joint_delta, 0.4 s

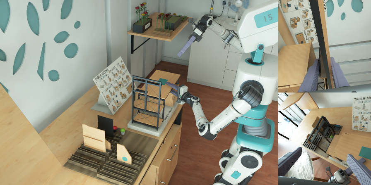R joints 97 47 -61 104 102 -73 -131, 505 -72 503, 38 65 -66, 35 -76 -55, 128. L joints 31 8 -66 85 -56 -35 -3, 589 -122 213, 88 -47 0, 0 1 100, 30. Torso joints 380. Base. Camera 70 1590 1248, 34 -78 -52, -91 -41 2

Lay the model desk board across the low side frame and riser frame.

R500500500501500500500500 L493497503490476507519470 B500500500
